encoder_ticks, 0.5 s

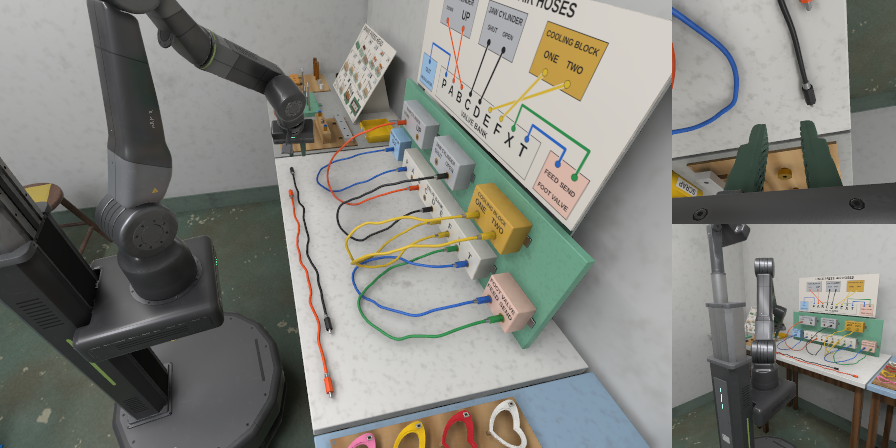R joints -31 25 98 26 39 -59, 463 247 908, 15 41 -90, -95 30 -3, 25. Torso joints 380. Base. Camera 278 -635 1439, 24 70 -68, 94 -33 0
1692,2332,3164,2339,2489,1378,25,380,0,0,2048

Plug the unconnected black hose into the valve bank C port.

1663,2409,3157,2409,2468,1220,25,380,0,0,2048
